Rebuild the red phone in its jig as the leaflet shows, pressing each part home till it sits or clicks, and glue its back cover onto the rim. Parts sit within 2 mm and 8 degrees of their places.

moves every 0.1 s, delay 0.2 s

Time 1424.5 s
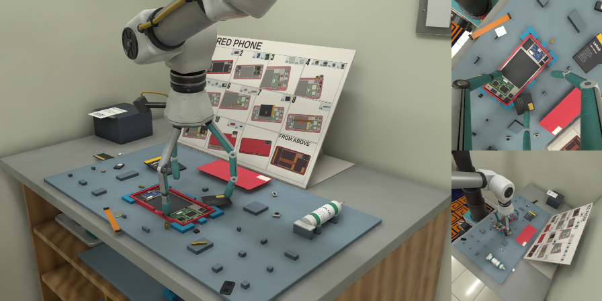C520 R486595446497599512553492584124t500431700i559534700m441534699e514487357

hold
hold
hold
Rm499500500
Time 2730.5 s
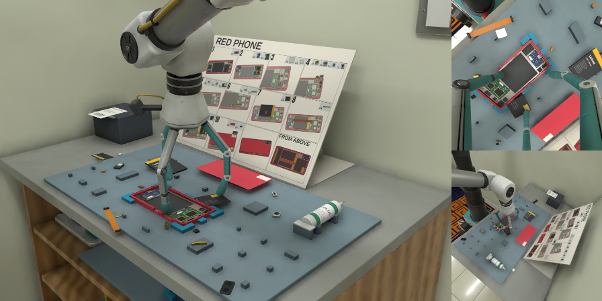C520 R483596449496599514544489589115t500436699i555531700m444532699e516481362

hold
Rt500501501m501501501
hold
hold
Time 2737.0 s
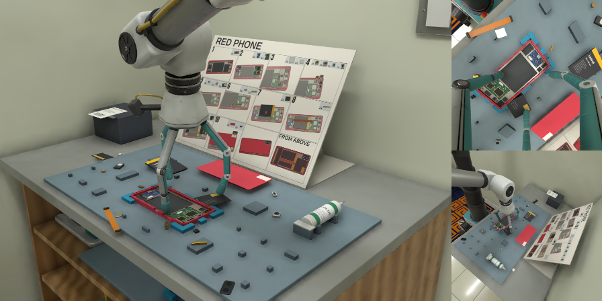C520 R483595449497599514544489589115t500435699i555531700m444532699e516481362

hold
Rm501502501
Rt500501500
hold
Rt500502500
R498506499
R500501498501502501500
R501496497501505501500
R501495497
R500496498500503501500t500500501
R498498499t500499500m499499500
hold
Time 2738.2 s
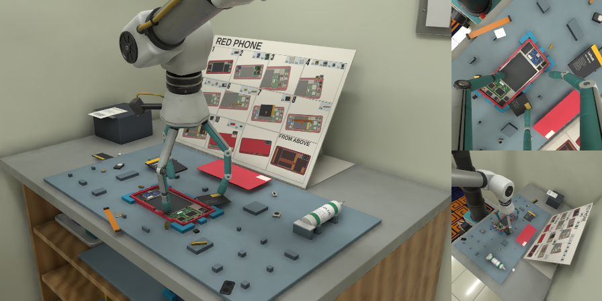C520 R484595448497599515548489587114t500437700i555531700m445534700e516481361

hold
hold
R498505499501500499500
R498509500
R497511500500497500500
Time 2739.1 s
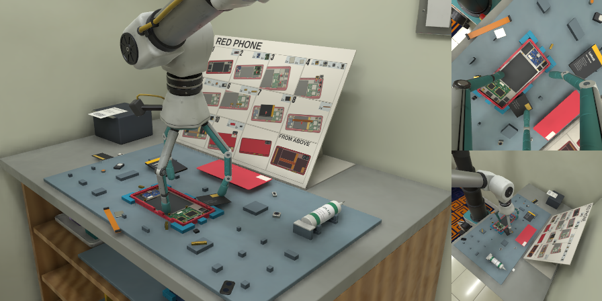C520 R484596448496599514546489588115t500436699i555531700m444533700e516481361

Rt500500501m500499500
Rm501499500
hold
hold
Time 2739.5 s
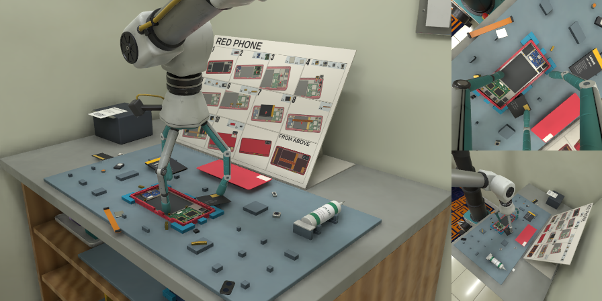C520 R483596449496599514544489589116t500436699i555531700m444532699e516481362

hold
hold
Rt500501500
hold
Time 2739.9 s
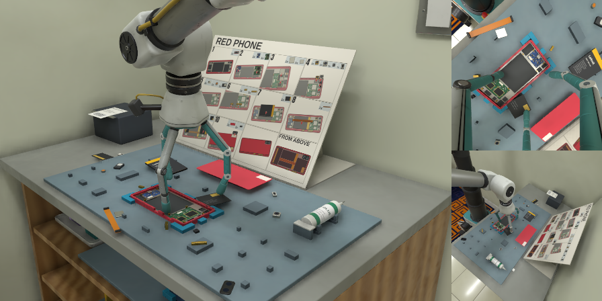C520 R483595449496599514544489589116t500435700i555531700m444532699e516481362

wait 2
Rt500502500m502500501
hold
Rm502500502
Rt500502501
R498506498
R500501498501503501500
R501497497501505501500
R501496497501505501500
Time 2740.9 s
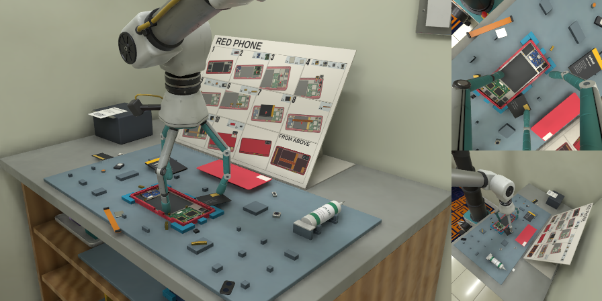C520 R483595449497599514544489589115t500436700i555531700m444532700e516481362

hold
R498498499t500499499m499499499
Rm499500499
Rt500499500
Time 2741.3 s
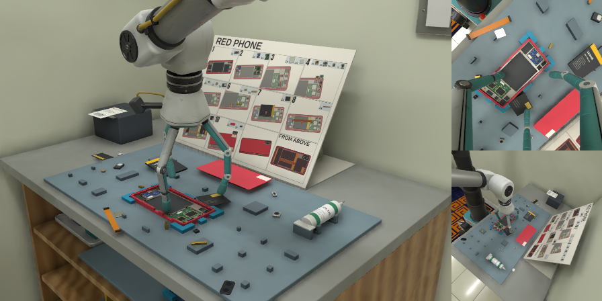C520 R484594448497599515548488587113t500437700i555531700m446532701e516481360

hold
R498503499m499500500
R498507499
R497510500500499500500
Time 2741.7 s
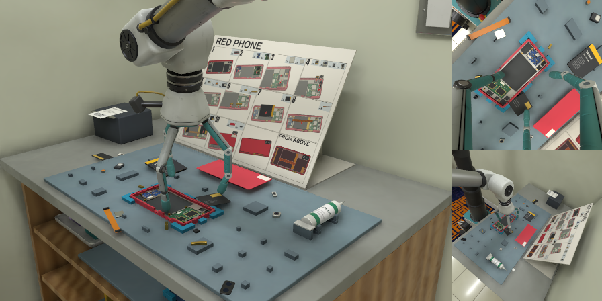C520 R484594448497599515548488587115t500436700i555531700m445532700e516481360

R496509501500496500500
R496507501500495500500
R497507501500496500500
hold
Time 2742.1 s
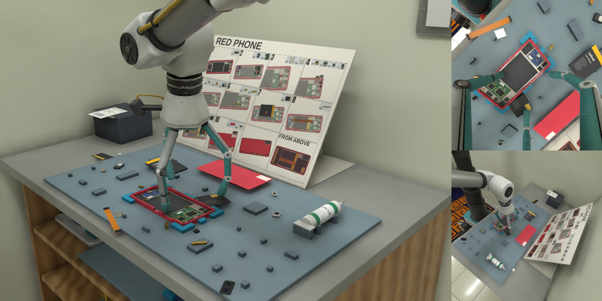C520 R484596448496599514546489588115t500436699i555531700m444532700e516482361

hold
R498506499m501501500
hold
hold
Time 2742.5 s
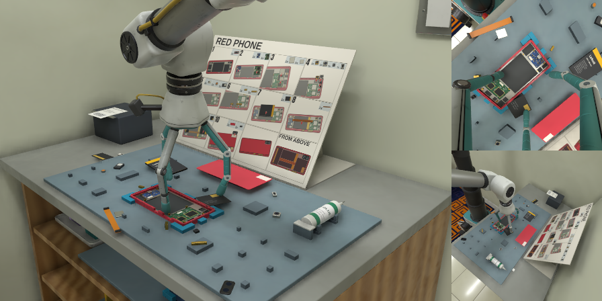C520 R483596448496599514544490589116t500435699i555531700m444531699e516482362

hold
hold
Rm502502501
Rm502502502
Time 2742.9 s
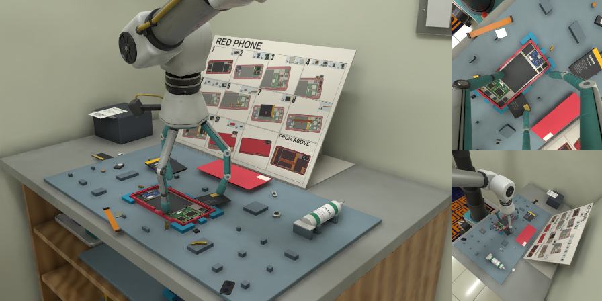C520 R483595448497599514544489589116t500435699i555531700m444531699e516482362

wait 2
Rt500502500
hold
Rm502502501
R498507499501499502500t500502501
hold
R499504499501501502500
R501498498501504502500
R501496498501505501500m502502501
R500496498501504501500
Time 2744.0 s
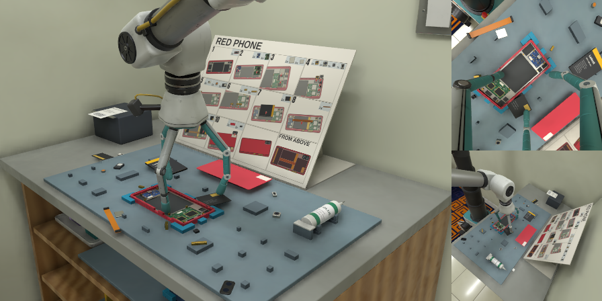C520 R483595448497599514544489589115t500436700i555531700m444532699e516482362

Rt500499500m499500500e501495501
Rm499499500
Rm499498499
Rm499499499
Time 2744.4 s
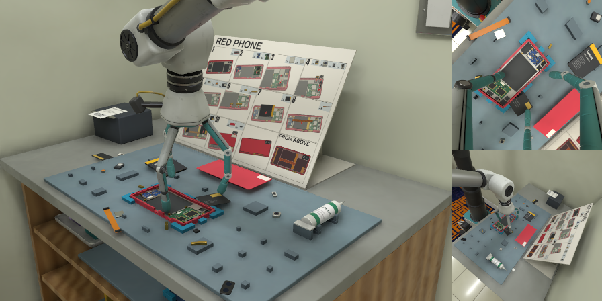C520 R484594448496599515549489587114t500437700i555531700m446534700e516481360

hold
R499505499
R498509500500499499500
R497510500500497499500
R496507501500494500500
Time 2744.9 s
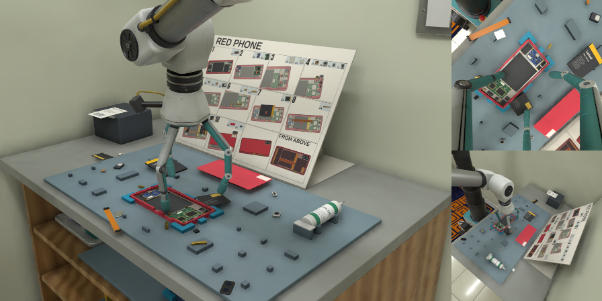C520 R484594448496599515549489587115t500436700i555531700m445532699e516480360

R496507501
Rt500499500
hold
hold
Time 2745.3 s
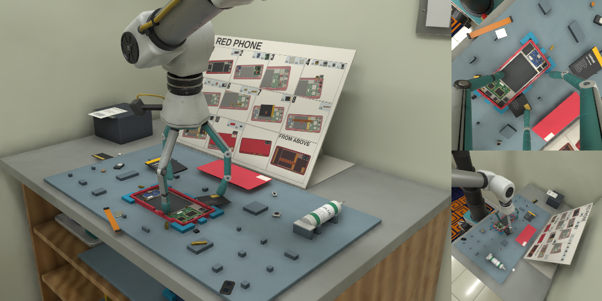C520 R483596448495599514545490589115t500436700i555531700m445532699e516481362

hold
Rm500500501
hold
hold
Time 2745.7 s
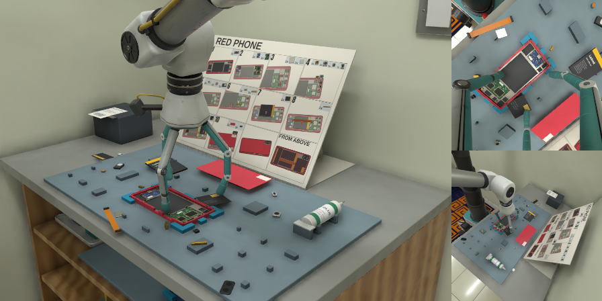C520 R483596449496599514544490589115t500435699i555531700m445532699e516481363

Rt500501500
hold
hold
Rt500502501
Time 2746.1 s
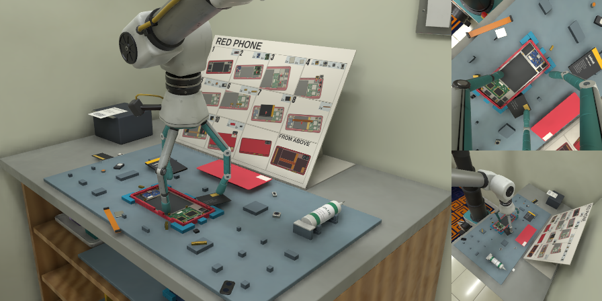C520 R483595449497599514544489589115t500435699i555531700m445532699e516481362

hold
Rm499501502
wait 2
Rt500502500m499501501
R498506498
R500502498501502502500
R501497497501505502500t500502501
R501496497501505501500
Rt500501500m498500500
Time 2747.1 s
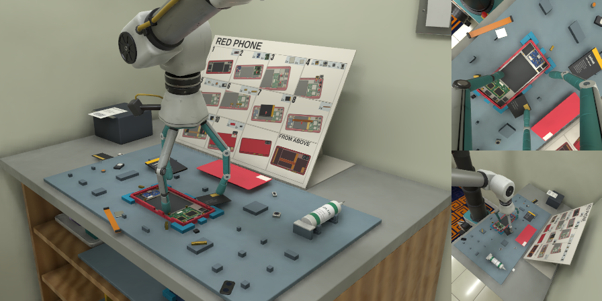C520 R483595448497599514544489589115t500436699i555531700m445532700e516481362

Rt500499499m499500499
R498499500m500500499
hold
hold
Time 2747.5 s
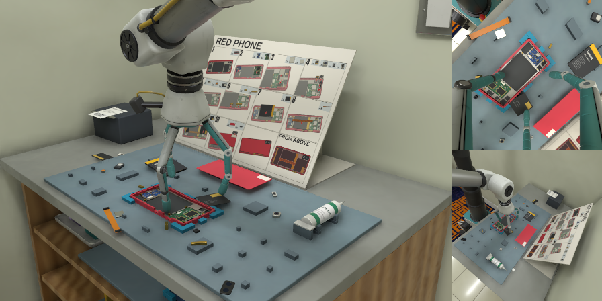C520 R484594448497599515548489587115t500437699i555531700m444533700e516481360

R498505499m500499500
R498509499
R497510500500497500500
R496508502500495500500
R496506501500495500500m501501500
